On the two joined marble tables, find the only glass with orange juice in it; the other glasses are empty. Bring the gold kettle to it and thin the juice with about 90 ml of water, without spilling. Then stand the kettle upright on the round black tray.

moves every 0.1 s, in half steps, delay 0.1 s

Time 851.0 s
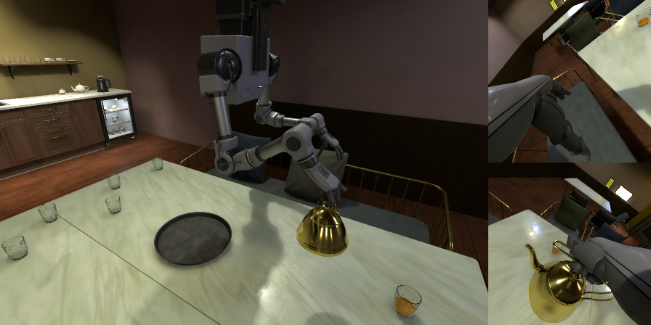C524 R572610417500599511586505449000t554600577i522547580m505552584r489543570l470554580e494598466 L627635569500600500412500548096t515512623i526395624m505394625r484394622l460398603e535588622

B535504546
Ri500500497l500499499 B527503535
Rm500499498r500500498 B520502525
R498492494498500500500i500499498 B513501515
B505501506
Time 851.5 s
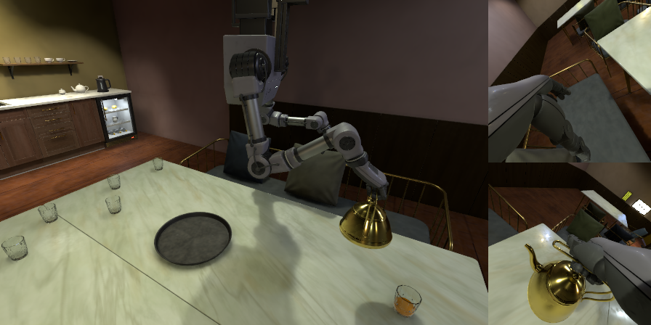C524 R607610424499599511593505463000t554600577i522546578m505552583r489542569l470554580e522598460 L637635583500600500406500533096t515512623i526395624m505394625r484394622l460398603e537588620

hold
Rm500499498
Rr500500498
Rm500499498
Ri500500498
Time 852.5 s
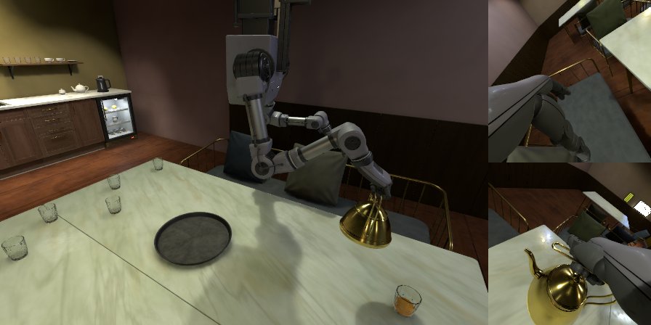C524 R609610424498599511593505464000t554600577i522545578m505550582r489542568l470552578e524598460 L637635584500600500405500532096t515512623i526395624m505394625r484394622l460398603e538588620

R502502500e504508498 L502508500e500510500
R502516498e504524498 L502524498e500524500
R500530496r500500498l500499499e502536498 L500538498e500538500
R500540498e500542500 L500548498e498544496
R502542500e500542500 L502550500e498544494
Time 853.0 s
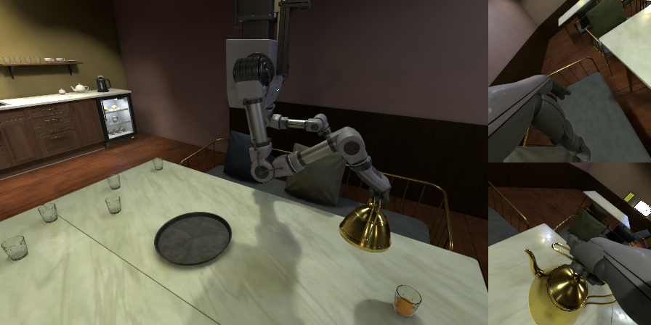C524 R609615424498599511593505464000t554600577i522545578m505550582r489542568l470552578e524602460 L637640584500600500405500532096t515512623i526395624m505394625r484394622l460398603e538593620

R502540500e502540500 L502548498e500544496
R502532498e504540498 L502540498e500542500
R502530498e504540498 L500538498e500540502
R502530498e504540498 L502538500e500540502
R502534500e502540498 L502542500e500542500
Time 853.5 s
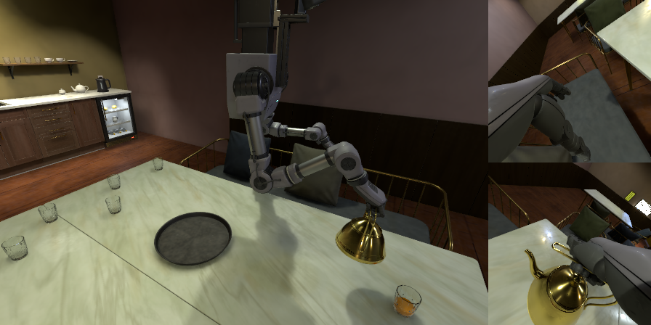C524 R609628424498599511593505464000t554600577i522545577m505549582r489541567l470552578e523614460 L637653584500600500405500532096t515512623i526395624m505394625r484394622l460398603e537605619

R500532498i500500498l500499499e504540498 L502540498e500540500
R500524498e508540497 L500532498e500538506
R502508498e510526495 L500516498e503524508
hold
hold
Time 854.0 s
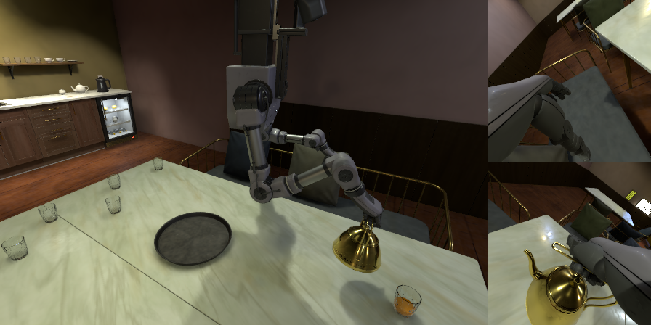C524 R609637424498599511593506464000t554600577i522545577m505549582r489541567l470551578e524625460 L637662584500600500405500532096t515512623i526395624m505394625r484394622l460398603e538615620

hold
hold
hold
R502492494
R501492484
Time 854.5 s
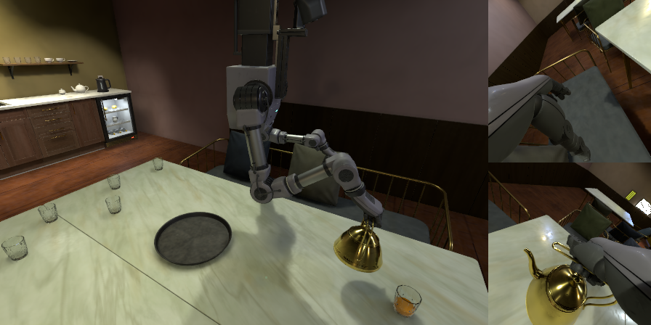C524 R609636424498599511593505464000t554600577i522545577m505549581r489541567l470551578e524624460 L637662584500600500405500532096t515512623i526395624m505394625r484394622l460398603e538615620

R502492470
R501492458498502500500
R502490446
R503492434498502500500
R502492422498504500500
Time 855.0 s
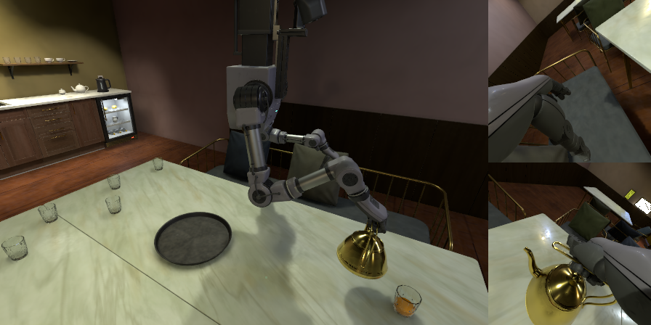C524 R609636416498599511593506464000t554600577i522545577m505549581r489541567l470551578e521622449 L637662584500600500405500532096t515512623i526395624m505394625r484394622l460398603e538615620

R499492414496504500500
R501490414
R503490413498504498500
R503490413
R499492412496504500500
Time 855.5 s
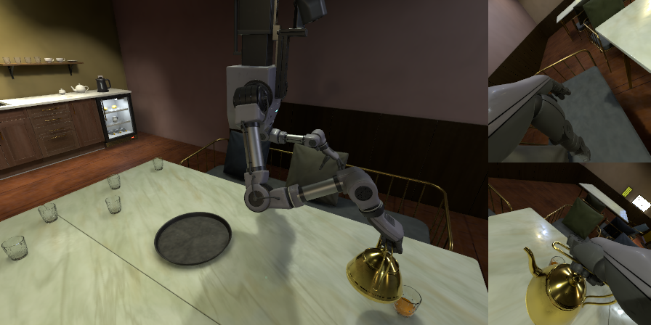C524 R610636394498599511592506461000t554600577i522545577m505549581r489541567l470551578e518614428 L637662584500600500405500532096t515512623i526395624m505394625r484394622l460398603e538615620

R499492414
R501492416498504500500
R503490415
R501490416496502498500
R500490420496504500500
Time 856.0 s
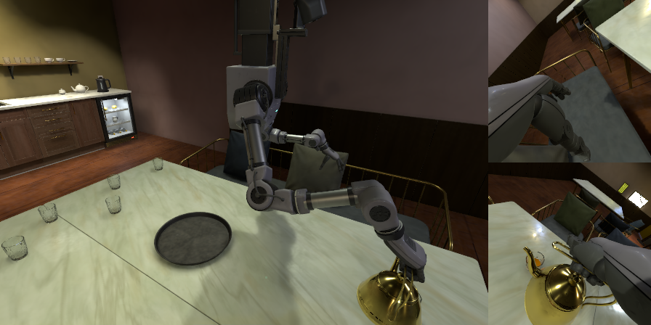C524 R610636371498599511591506458000t554600577i522545577m505549581r489541567l470551578e520605415 L637662584500600500405500532096t515512623i526395624m505394625r484394622l460398603e538615620

R500490428496504500500
R503490442
R502492454
R501492468
R502490480496502500500
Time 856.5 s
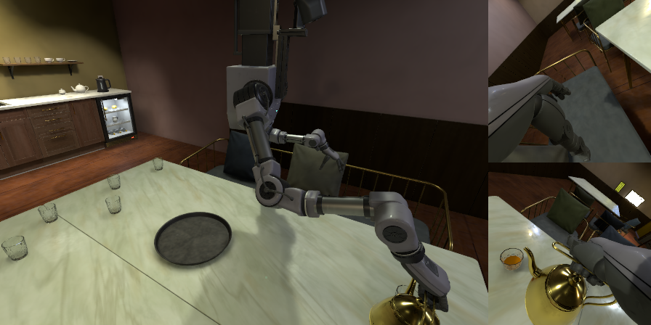C524 R609636353498599510590506457000t554600577i522545577m505549582r489541567l470551578e527598410 L637662584500600500405500532096t515512623i526395624m505394625r484394622l460398603e538615620

R503490490i500499498
hold
hold
Ri500500498
hold
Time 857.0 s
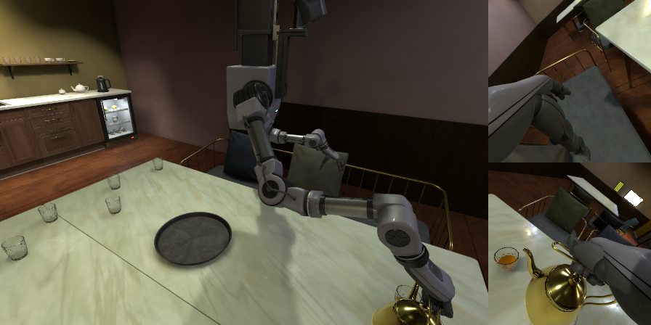C524 R610636351498600509590506456000t554600577i521544577m505549582r489541567l470551578e529597409 L637662584500600500405500532096t515512623i526395624m505394625r484394622l460398603e538615620

hold
R502490496
hold
hold
hold
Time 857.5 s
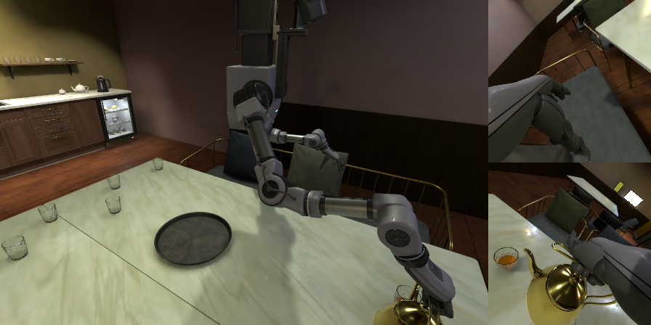C524 R609636350498600509589506456000t554600577i522544577m505549582r489541567l470551578e529597409 L637662584500600500405500532096t515512623i526395624m505394625r484394622l460398603e538615620

hold
R506494500
R508500503
R513510509
R515518515498502500500
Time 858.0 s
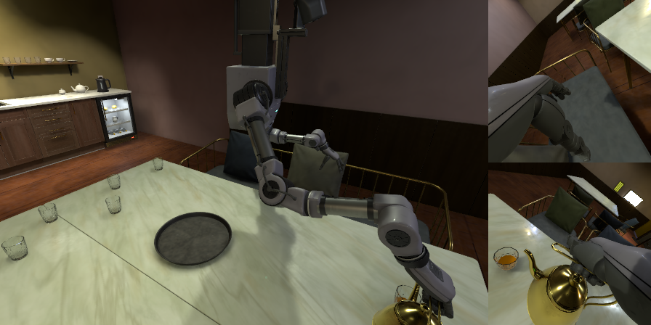C524 R610637351498600509589506456000t554600577i522544577m505549581r489541567l470551578e529597410 L637662584500600500405500532096t515512623i526395624m505394625r484394622l460398603e538615620

R520524521494502502500
R520530521492502505500
R522532520491502507500
R520530519487502507500
R517524515485500507500
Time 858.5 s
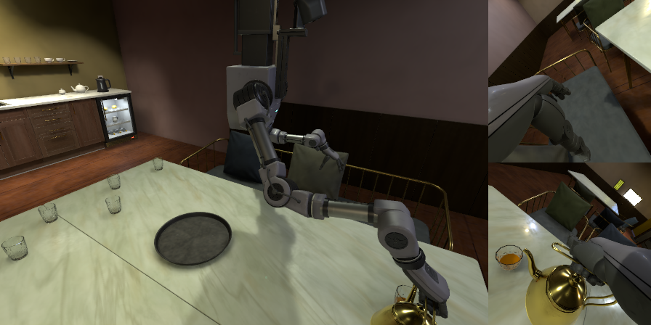C524 R614645356496600506589507454000t554600577i522544577m505549581r489541567l470551578e534602417 L637662584500600500405500532096t515512623i526395624m505394625r484394622l460398603e538615620

R511520511485500509500r500500498
R508510505487500507500
R508504503489500507500
R506500502490500505500
R504496500
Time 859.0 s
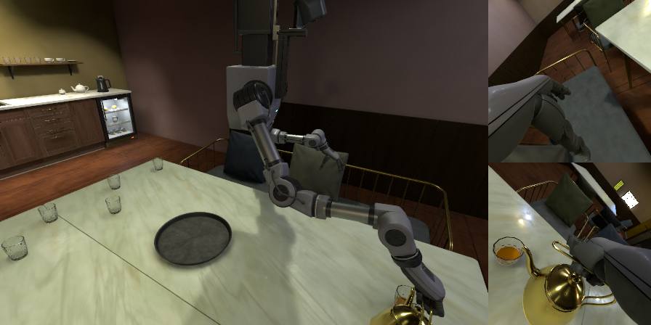C524 R617653359488599494588508453000t554600577i522544576m505549581r489541567l470552578e539606424 L637662584500600500405500532096t515512623i526395624m505394625r484394622l460398603e538615620

Ri500500498m500499498
R502492496
hold
Rm500500498
R502492500496500502500
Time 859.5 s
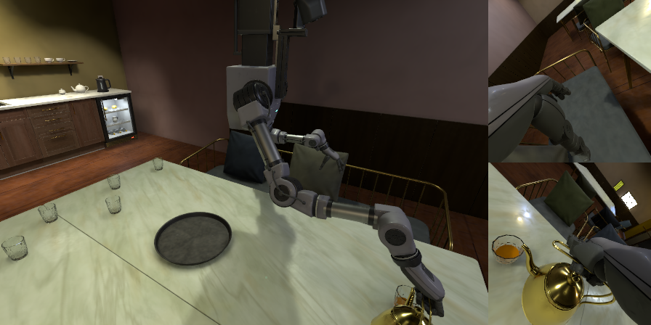C524 R617654360488599493588507453000t554600577i522544575m505548581r489540567l470552579e539606425 L637662584500600500405500532096t515512623i526395624m505394625r484394622l460398603e538615620

R502490498494500502500i500500498m500500498
R504488498492500505500
R506486502487500507500
R509484507481500512500
R509482509475500516500r500500498
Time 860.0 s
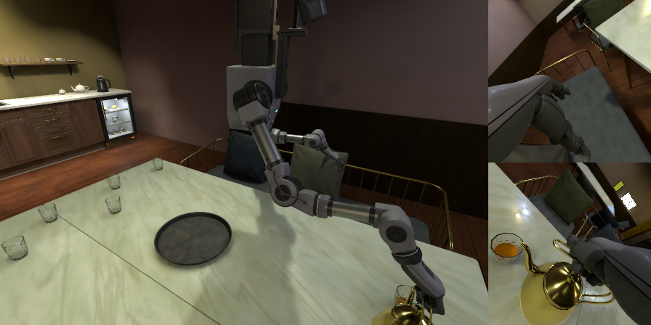C524 R618653360485598488588508452000t554600577i522544574m505548580r489540567l470552579e540607426 L637662584500600500405500532096t515512623i526395624m505394625r484394622l460398603e538615620

R511480511470500520500i500500498m500499498
R513482513468500521500
R515486517468500521500
R511490515471500518500t503499501i500500498m500499498
R511490511477500516500t506498502
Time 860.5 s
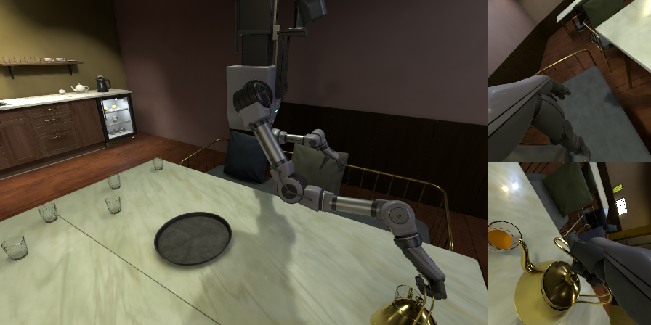C524 R619650363469588464586510450000t554600577i522543573m505547580r489540566l470552579e547609436 L637662584500600500405500532096t515512623i526395624m505394625r484394622l460398603e538615620

R508490505483500511500t508497502
R506490502489500507500t508496502i500500498m500500498r500501498
hold
Ri500500498
hold
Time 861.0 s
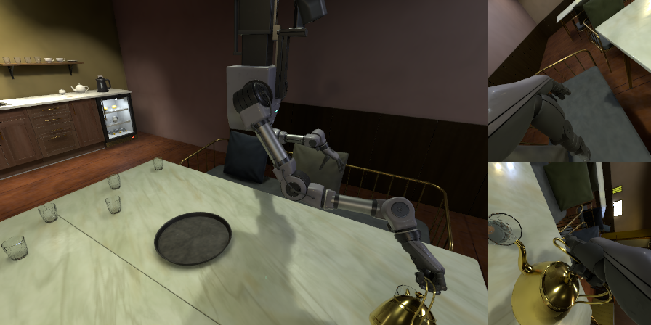C524 R621649365462581455585511449000t561598579i521542572m505547579r489540566l470552580e551609441 L637662584500600500405500532096t515512623i526395624m505394625r484394622l460398603e538615620

Ri500500498
R502492500496500502500
Ri500500498m500500498
hold
hold
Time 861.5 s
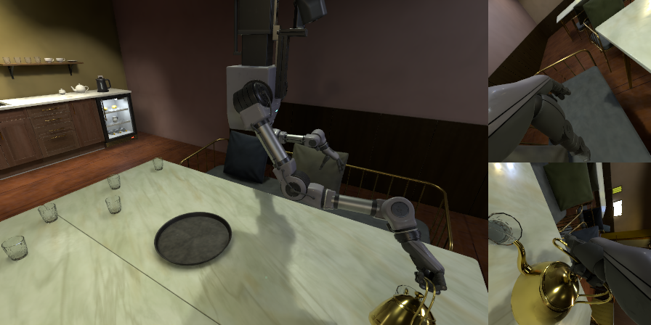C524 R621649365462581454585511449000t562597579i521541571m505546579r489539566l470552580e551609441 L637662584500600500405500532096t515512623i526395624m505394625r484394622l460398603e538615620

Ri500500498
hold
Rm500500498r500501498
hold
Ri500500498
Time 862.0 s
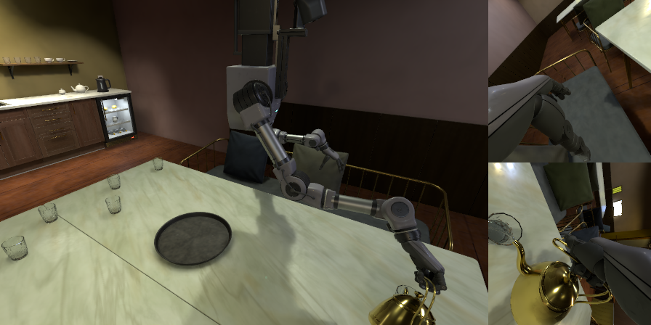C524 R621649365462581454585511449000t562597579i521541570m505546579r489539566l470552580e551609441 L637662584500600500405500532096t515512623i526395624m505394625r484394622l460398603e538615620

hold
hold
Rm500500498
hold
hold
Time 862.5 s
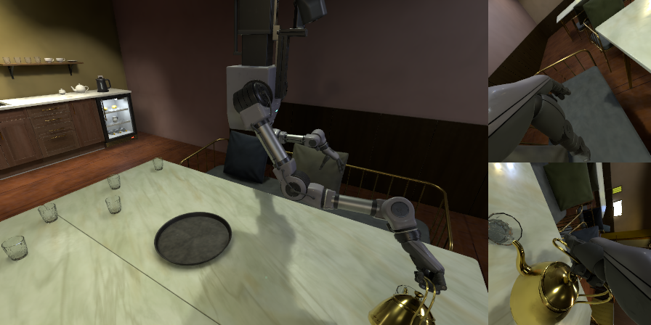C524 R621649365462581454585511449000t562597579i521541570m505546579r489539566l470552580e551609441 L637662584500600500405500532096t515512623i526395624m505394625r484394622l460398603e538615620

hold
hold
hold
hold
hold
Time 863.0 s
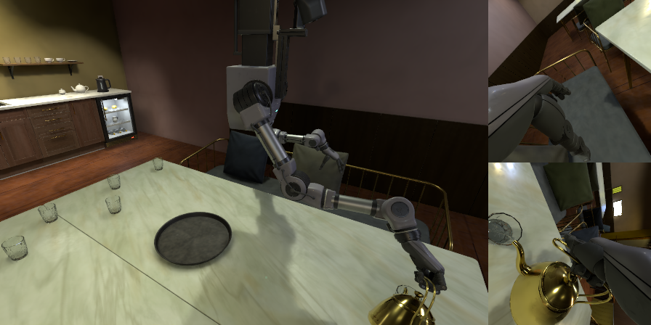C524 R621649365462580454585511449000t562597579i521541570m505546579r489539566l470552580e551609441 L637662584500600500405500532096t515512623i526395624m505394625r484394622l460398603e538615620

R504494496498502502500
R504494494498506502500
R504492494496508502500
R504492496496508502500i500500498
R506494496496508500500r500501498
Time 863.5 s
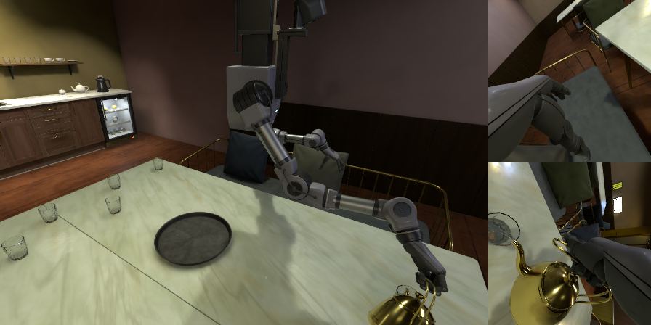C524 R621649364460580456583511445000t562597579i521541570m505546579r489539566l470552580e552608441 L637662584500600500405500532096t515512623i526395624m505394625r484394622l460398603e538615620

R504494496498508502500
R502494498498504502500
hold
Rm500500498
R504492498
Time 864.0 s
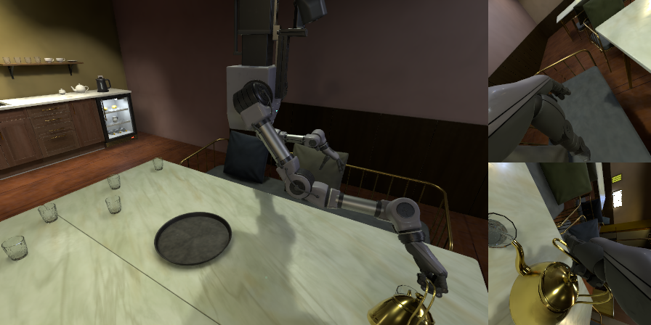C524 R621650363458581458580511441000t562597579i521540569m505546578r489539566l470552579e554607440 L637662584500600500405500532096t515512623i526395624m505394625r484394622l460398603e538615620

hold
hold
hold
hold
hold
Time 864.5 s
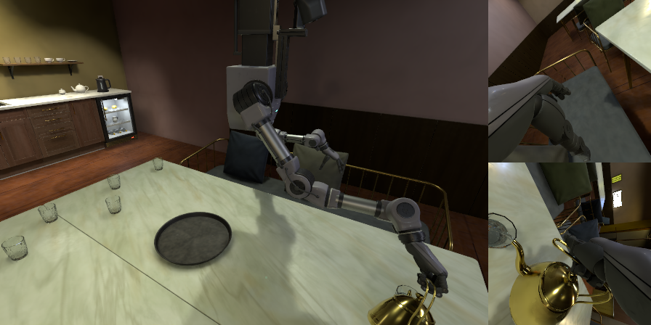C524 R621650363459581458580511442000t563597579i521540569m505546578r489539566l470552579e554607440 L637662584500600500405500532096t515512623i526395624m505394625r484394622l460398603e538615620

hold
hold
hold
hold
hold
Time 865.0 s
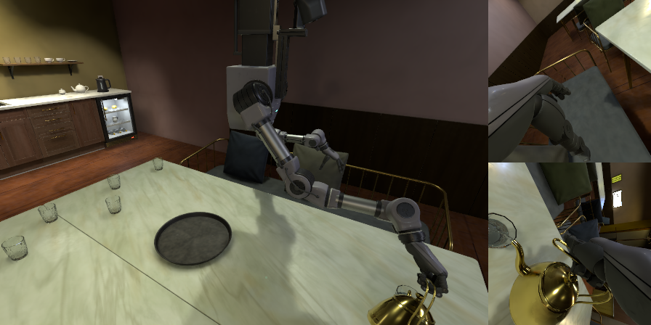C524 R621650363459581458580511442000t563597579i521540569m505546578r489539566l470552579e554607440 L637662584500600500405500532096t515512623i526395624m505394625r484394622l460398603e538615620

hold
hold
hold
hold
Rr500501498
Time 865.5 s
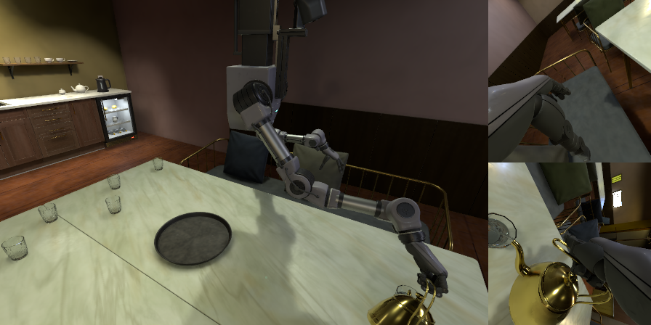C524 R621650363459581458580511442000t563597579i521540569m505546578r489539566l470552579e554607440 L637662584500600500405500532096t515512623i526395624m505394625r484394622l460398603e538615620

hold
hold
hold
Ri500500498
Rm500500498
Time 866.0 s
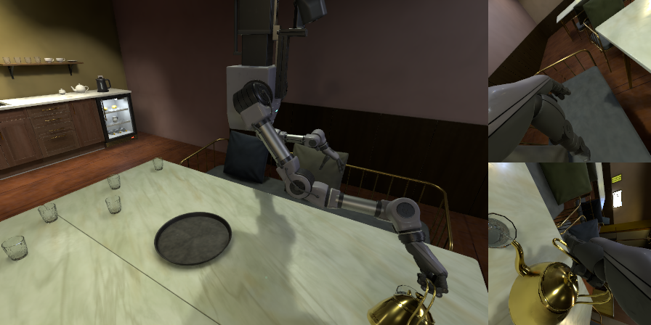C524 R621650363459581458580511442000t563597579i521540569m505546578r489539566l470552579e554607440 L637662584500600500405500532096t515512623i526395624m505394625r484394622l460398603e538615620

hold
hold
hold
hold
Ri500500498
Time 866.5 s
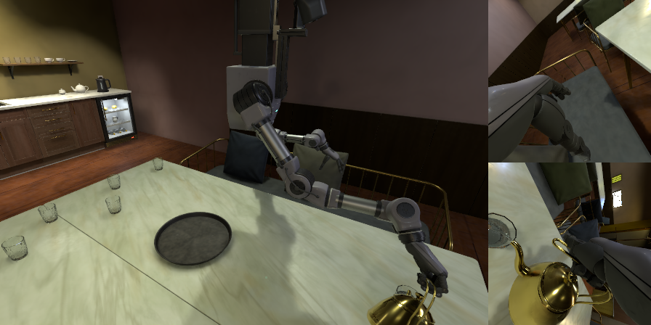C524 R621650363459581458580511442000t563597579i521540569m505545578r489539565l470552579e554607440 L637662584500600500405500532096t515512623i526395624m505394625r484394622l460398603e538615620

Rm500500497r500501498
hold
hold
Ri500500498
Rm500500498
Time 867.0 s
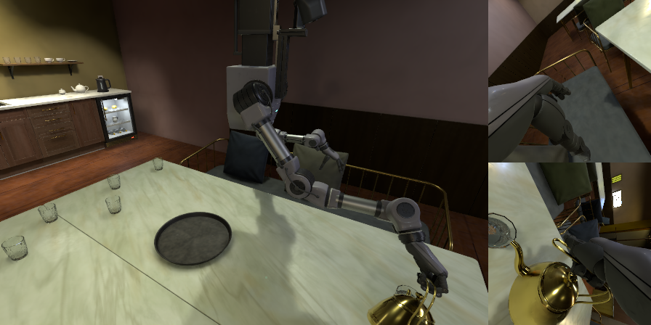C524 R621650363459581458580511442000t563597579i521539569m505545578r489539565l470552579e554607440 L637662584500600500405500532096t515512623i526395624m505394625r484394622l460398603e538615620

Rr500501498
Ri500500498
hold
hold
Ri500500498
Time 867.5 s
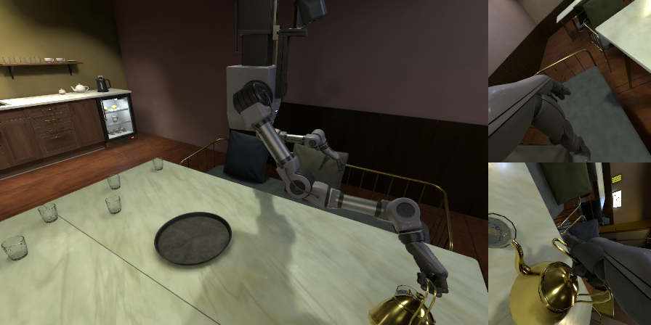C524 R621650363459581458580511442000t563597579i521539568m505545578r489539565l470552579e554607440 L637662584500600500405500532096t515512623i526395624m505394625r484394622l460398603e538615620

hold
Rm500500497
hold
hold
Ri500500498
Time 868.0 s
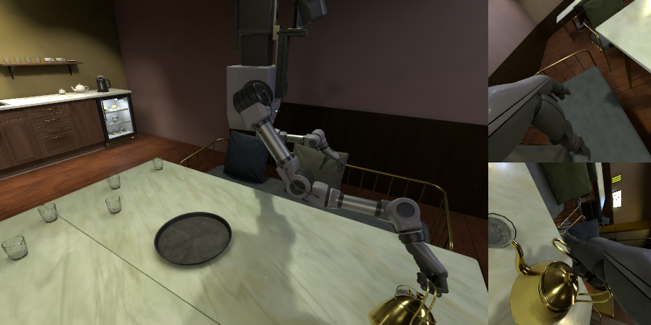C524 R621650363459581458580511442000t563597579i521539568m505544577r489539565l470552579e554607440 L637662584500600500405500532096t515512623i526395624m505394625r484394622l460398603e538615620

R502492498
R502492496500500500500r500501498
R497494492506500498500m500500497
R495496488510502495500
R495498484513502491500i500500498
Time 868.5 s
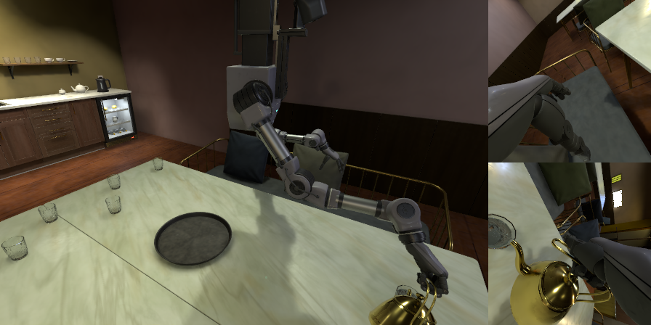C524 R621650363460582460581511442000t563596579i521539568m505544577r489538565l470552579e553607439 L637662584500600500405500532096t515512623i526395624m505394625r484394622l460398603e538615620

R495498482519502486500
R492498481521502484500
R490498479523502484500
R490494481525500484500m500500497
R493484483525500484500
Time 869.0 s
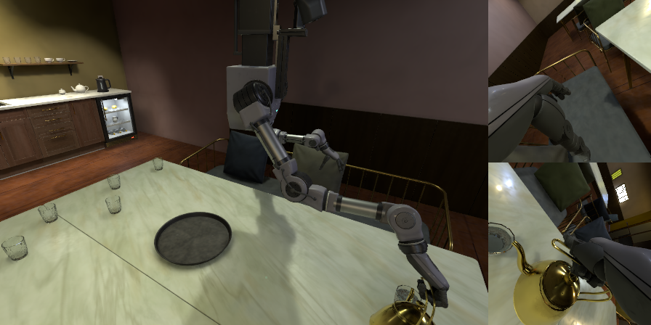C524 R619652359471593477581511442000t563596579i521538568m505544577r489538565l470552579e549606432 L637662584500600500405500532096t515512623i526395624m505394625r484394622l460398603e538615620

R495472486521502486500
R497462486519502486500
R495454486519502486500r500501498
R491450487519502488500
R485452489515500491500
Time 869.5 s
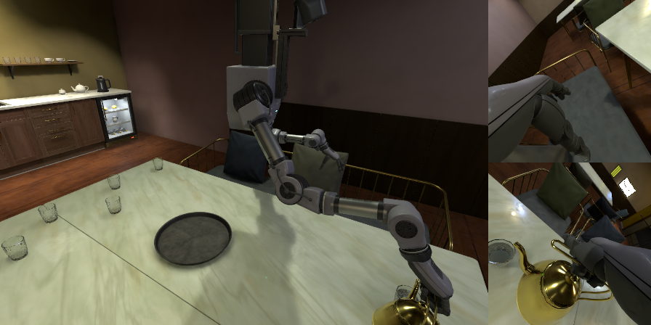C524 R617646356484599498582512444000t563596580i521538568m505544577r489538564l470552578e543602422 L637662584500600500405500532096t515512623i526395624m505394625r484394622l460398603e538615620

R483458491513500491500
R481466491511500491500
R481474491509500493500t496502499r500500498
R486482495508500495500t495503499i500500497
R490486497t494503499
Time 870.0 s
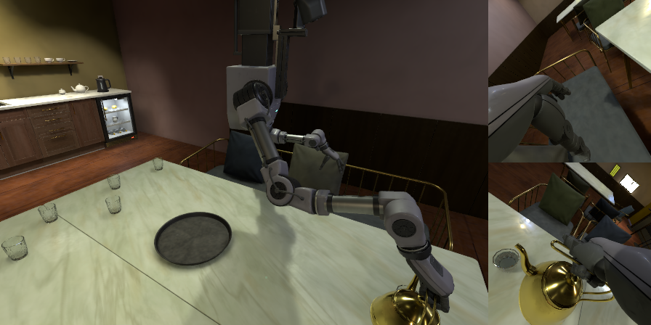C524 R612638355493599510583512445000t563596580i521538568m505544577r489538563l470551578e534600414 L637662584500600500405500532096t515512623i526395624m505394625r484394622l460398603e538615620

R494490496t495502499
hold
R502492498502500498500t497501499r500500498
hold
hold
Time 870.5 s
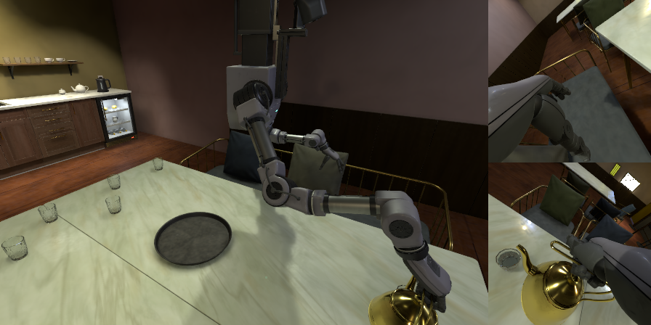C524 R611637355494599513583512446000t556599578i521538567m505544577r489538563l471551577e532599413 L637662584500600500405500532096t515512623i526395624m505394625r484394622l460398603e538615620

Rt499500500
hold
hold
hold
hold
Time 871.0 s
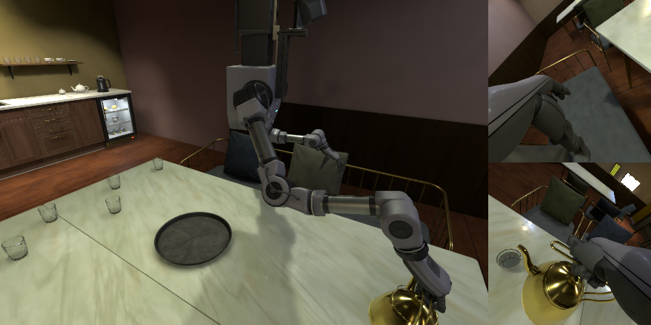C524 R611637355494599513583512446000t554600578i521538567m505544577r489538562l471551577e532599413 L637662584500600500405500532096t515512623i526395624m505394625r484394622l460398603e538615620

hold
hold
Rr500500498
B498502497
B495507489
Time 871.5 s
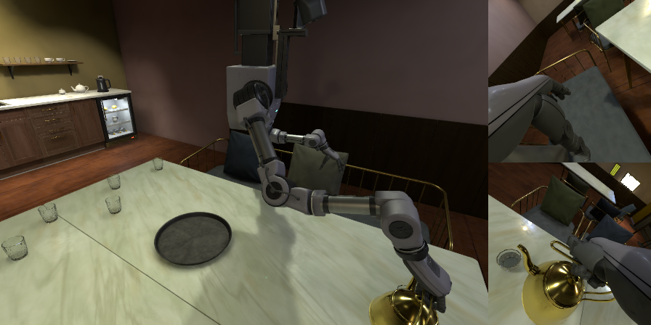C524 R611637355494599513583512446000t554600578i521538567m505543576r489538562l471551577e532599413 L637662584500600500405500532096t515512623i526395624m505394625r484394622l460398603e538615620

B491515479
B486522469
Rm500500497 B482528460
B478534451
R500494498 B475540444
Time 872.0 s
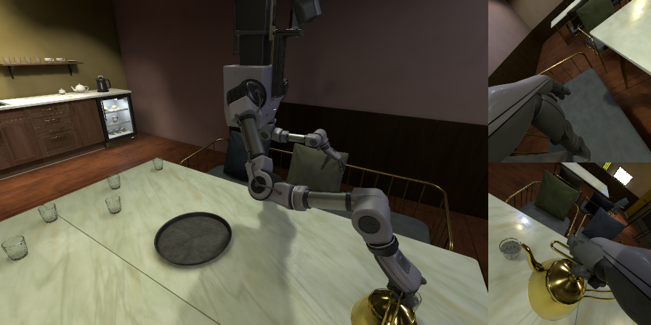C524 R592637358495599514578512438000t554600578i521538567m505543577r489537561l471551577e519599422 L639662583500600500409500541096t515512623i526395624m505394625r484394622l460398603e544615628

B473545437
B471548432
B469552427
Rr500500498 B468555423
Rr500500498 B468556420
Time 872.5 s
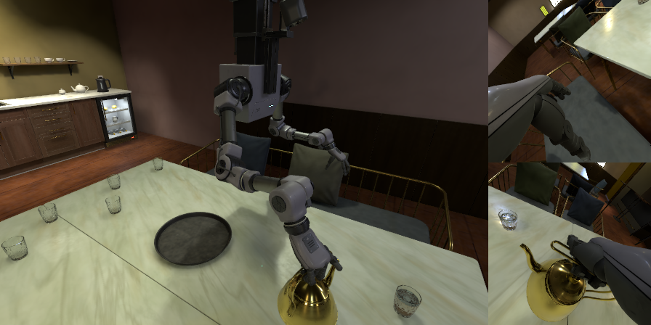C524 R544637373499599514560512421000t554600578i521538567m505543576r489537561l471551577e488599454 L645662581500600500421500562096t515512623i526395624m505394625r484394622l460398603e563615648

B467557419
B467557421
Rr500500499 B467555423
B469553425
Rr500500498 B471549430
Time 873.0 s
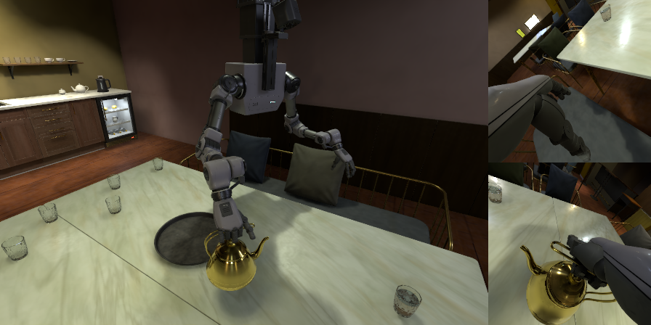C524 R492637408504599514534512407000t554600578i521538567m505543576r489537560l471551577e463599502 L651662576500600500444500583096t515512623i526395624m505394625r484394622l460398603e592615664

B473545436
B475541442
B478535450
Rr500500498 B482528459
Rr500500498 B486523468
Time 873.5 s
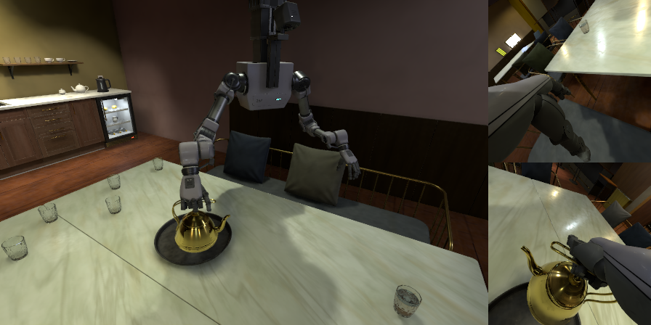C524 R461637446507599513511512401000t554600578i521538567m505543576r489537559l471551577e455599543 L654662572500600500465500594096t515512623i526395624m505394625r484394622l460398603e618615670

Ri500501498m500500498 B490516478
B494509487
Rm500500498r500500499
hold
Rr500500498
